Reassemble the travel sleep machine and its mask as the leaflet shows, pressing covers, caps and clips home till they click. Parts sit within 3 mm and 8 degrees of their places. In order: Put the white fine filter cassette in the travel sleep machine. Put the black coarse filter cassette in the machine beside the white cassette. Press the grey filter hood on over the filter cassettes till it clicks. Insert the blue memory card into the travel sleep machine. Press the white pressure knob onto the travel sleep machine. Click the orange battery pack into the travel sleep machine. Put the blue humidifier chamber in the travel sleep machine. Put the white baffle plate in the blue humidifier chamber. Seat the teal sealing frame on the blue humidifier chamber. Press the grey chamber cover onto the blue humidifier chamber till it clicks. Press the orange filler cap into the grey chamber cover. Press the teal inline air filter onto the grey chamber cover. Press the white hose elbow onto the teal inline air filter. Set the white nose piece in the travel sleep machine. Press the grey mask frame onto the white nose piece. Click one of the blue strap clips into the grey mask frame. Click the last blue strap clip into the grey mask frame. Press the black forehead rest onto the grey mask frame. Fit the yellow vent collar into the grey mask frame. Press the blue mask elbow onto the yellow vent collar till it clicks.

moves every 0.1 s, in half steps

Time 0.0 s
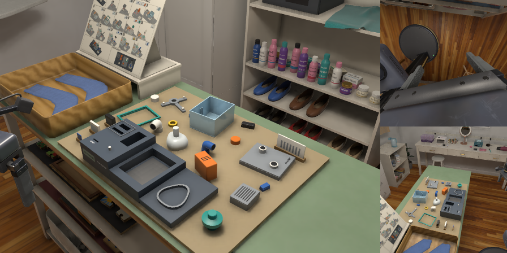C533 R411614374500600500592500461110e341519404

hold
B502497496
B508489487
R502500501 B516477474
B523466462
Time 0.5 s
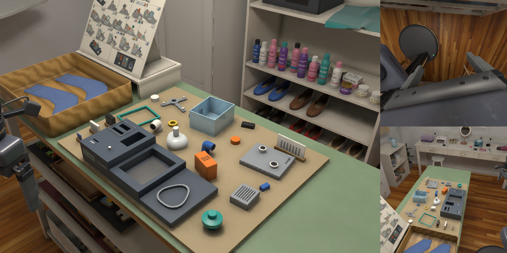C533 R417614370500600500590500456110e346519404

R506502502 B528458452
B532453446
B533450442
B533449441
B532452444
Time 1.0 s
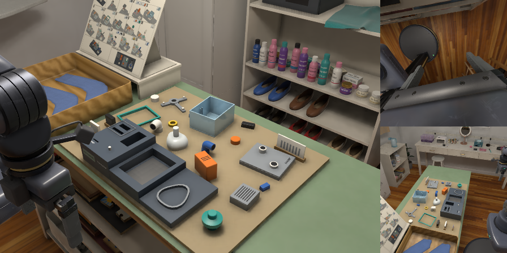C533 R440614353500600500579500438110e377519401

B529457451
B523465460
B517474470
B510486483
hold
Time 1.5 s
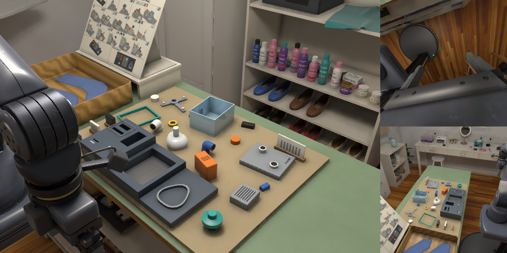C533 R451614341499600500571500429110e397519395

hold
hold
hold
hold
hold
hold
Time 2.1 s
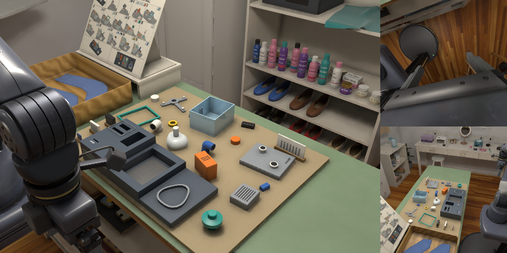C533 R451614341500600500571500430110e397519395

R506500508500500500460
R516500520500500500460
R535498546500500500460
R554498571500500500463
R562500591
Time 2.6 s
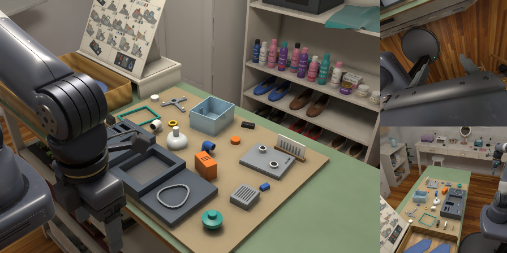C533 R460614353499600500571500430074e399519398

R562500603
R556500610
R550500614
R543500618
R534500619
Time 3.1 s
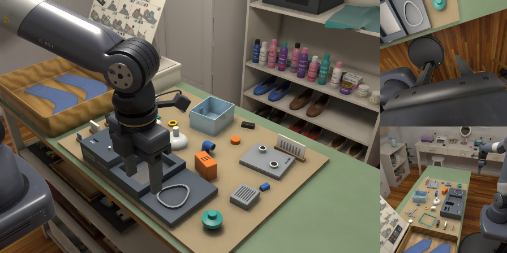C533 R474614383499600499571500430060e402519405

R524500622501498498500
R518498622
R509498623
R501498623
R493500622
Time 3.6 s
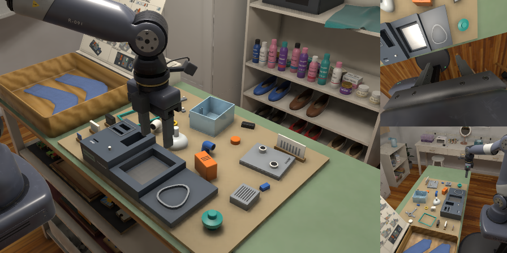C533 R478614417500600499572499430060e402518413

R484500621502500501500
R477500619
R469498618
R462500614
R454500611502498501500
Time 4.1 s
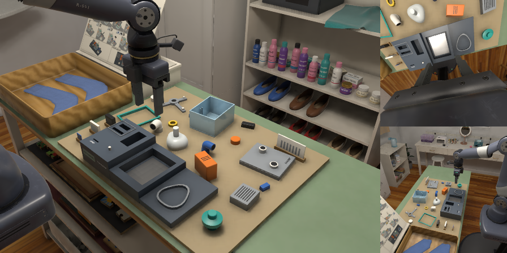C533 R471614446500600499572499430060e400518421

R445500606
R438500602
R431500599
R426500593
R419506589
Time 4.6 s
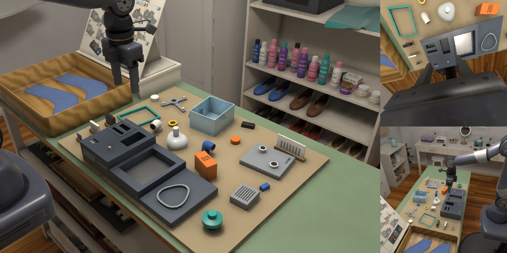C533 R452615477500600499572499431060e395518427

R415520583
R409546575
R405570569
R401584562502498501500
R402590553
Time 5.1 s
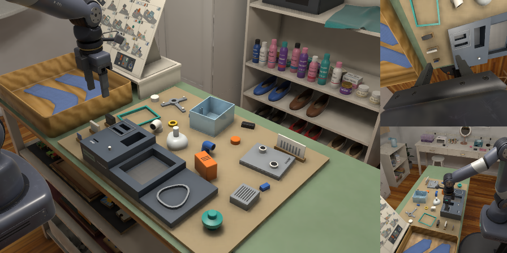C533 R427631496500600499573499431060e393520437

R417590540
R439590526
R466586512
R489578502
R499554497
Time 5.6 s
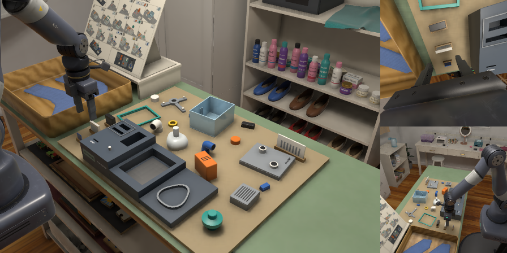C533 R415652501500600499573499431060e395527454

R503530499
hold
R501502498500500500500
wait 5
R501498496
hold
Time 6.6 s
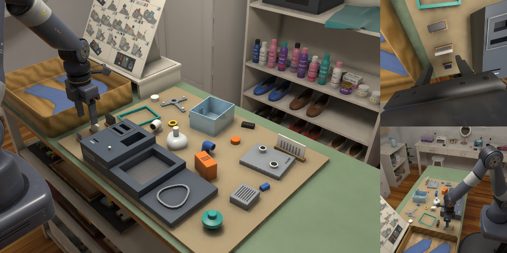C533 R416656501500600500573500431060e397528456

hold
hold
R508498503500502500500
R516498508500504500500
R520500511500506500500
R518500510500506500500
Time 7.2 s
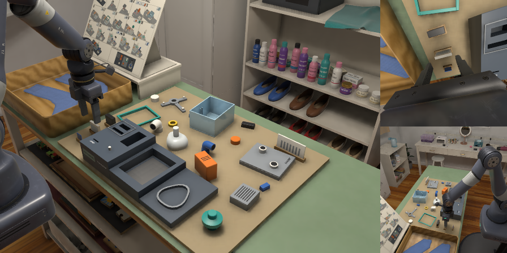C533 R418656503500600499571500429060e398529457

R511506506
R504512501
R501524498
R499530497
R499526497
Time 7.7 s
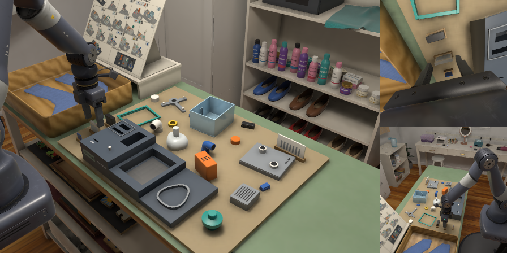C533 R420661504500600499570500429060e400532461

R501516498
R501508498
hold
hold
R501498498502500501495
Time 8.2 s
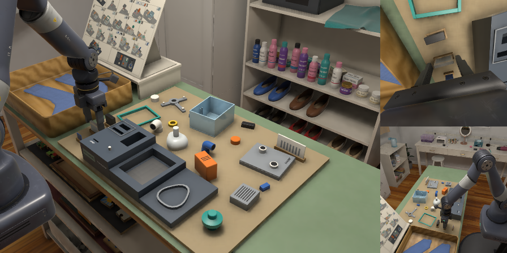C533 R420664504500600499570500429060e401533463

hold
R501498498500500500495
hold
R499498497500500500495
hold
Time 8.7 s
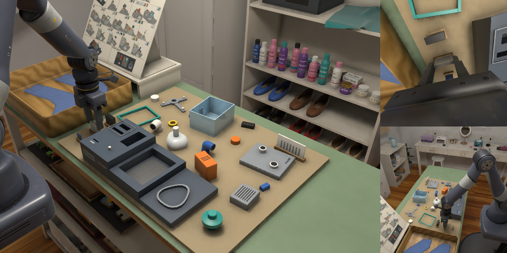C533 R420663504500600500570500429048e401533462

R501500498500500500495
hold
R501500498500500500495
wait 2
R501494498
R501488498
R501484498
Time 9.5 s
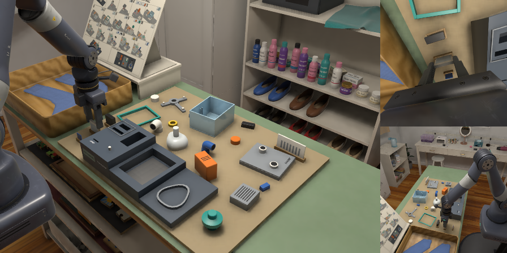C533 R420662504500600500570500429047e400533462

R500480500
R500478500
R499474497
R501454496
R504432495
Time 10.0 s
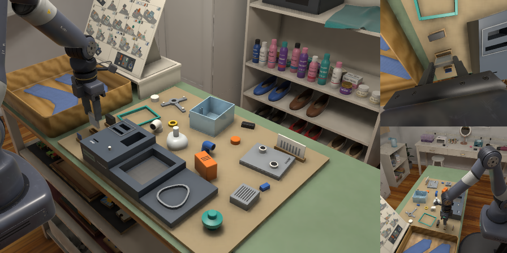C533 R420653504500600500570500429047e398529457

R516426484
R529436470
R547458455
R562480443
R568494436
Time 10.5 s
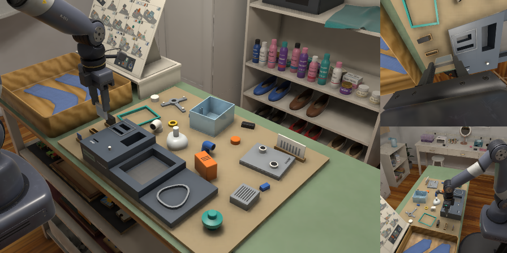C533 R431641493499600500570500429047e398523443

R565500438
R553506448
R538512462
R522514480
R509512492
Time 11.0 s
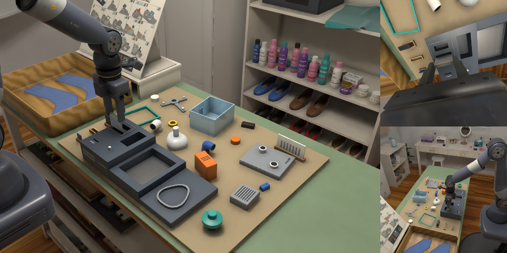C533 R442643483500600500570500429047e403523440

hold
hold
R498500499
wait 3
R502500501500502500500
R502504501
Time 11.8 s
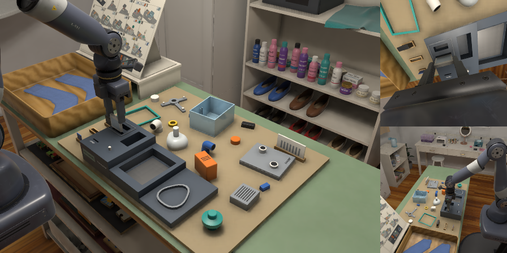C533 R442644483500600500570500428047e403523440

R500508500
R501510498
R501510498
R501510498
hold
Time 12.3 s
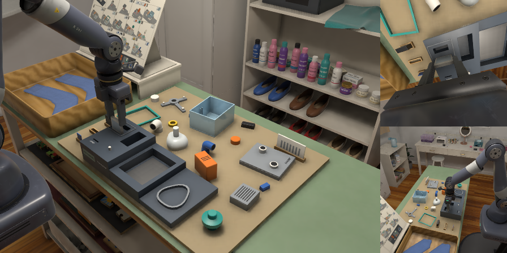C533 R442647483500600500569500428047e405524442

hold
hold
R498512499
R499524497
R501528498
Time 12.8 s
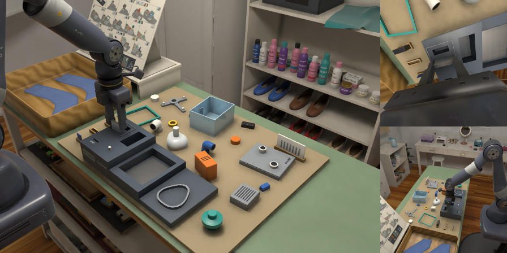C533 R442650483500600500569500428047e406525444

R501524498
R500514500
hold
hold
R499502497500500500510
R499502497500500500509
